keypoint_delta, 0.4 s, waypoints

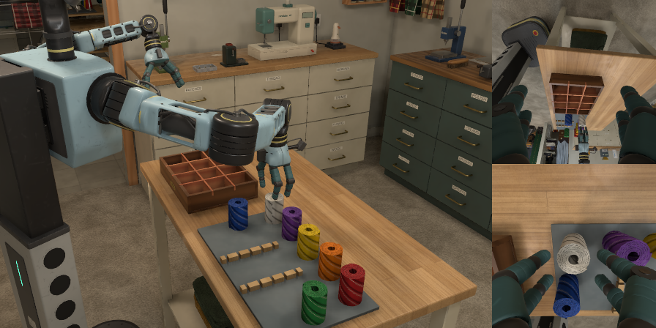R 76 635 1161, 0 100 0, 42 0 -91, 57, tips 19 -37 131, 19 36 131, -19 36 131, -19 -36 131. L -300 498 1676, 24 88 -42, 86 0 50, 112, tips 19 66 131, 19 -66 131, -19 -66 131, -19 66 131. Base. Camera 748, 0 44 90, 100 0 0

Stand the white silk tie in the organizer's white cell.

R500534500499500504503499496t500501500i500500500m500500500r500500500 L500500500 B500500500
